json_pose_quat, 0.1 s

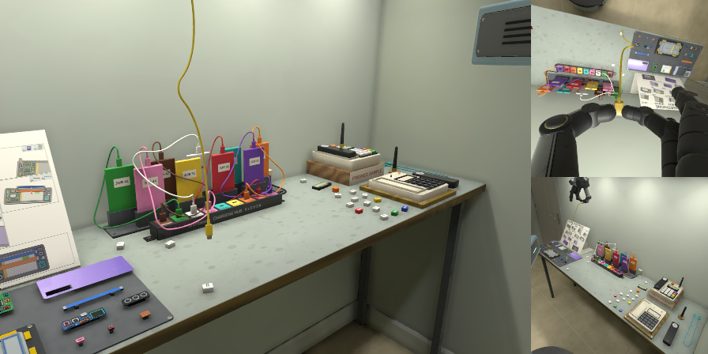R 406 689 1386, 0 17 -99, -65 75 13, 7, tips 0 -18 157, 30 95 176, 0 13 161, -30 95 176. Base. Camera -398 589 1231, 95 -9 -29, -9 -100 0
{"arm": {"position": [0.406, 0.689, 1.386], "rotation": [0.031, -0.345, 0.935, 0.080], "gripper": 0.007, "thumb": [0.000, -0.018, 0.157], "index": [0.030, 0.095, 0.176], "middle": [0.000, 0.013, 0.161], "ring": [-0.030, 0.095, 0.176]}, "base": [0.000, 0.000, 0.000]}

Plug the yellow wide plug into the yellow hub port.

{"arm": {"position": [0.450, 0.643, 1.382], "rotation": [0.041, -0.328, 0.939, 0.090], "gripper": 0.000, "thumb": [0.000, -0.012, 0.154], "index": [0.030, 0.095, 0.177], "middle": [0.000, 0.004, 0.156], "ring": [-0.030, 0.094, 0.176]}}
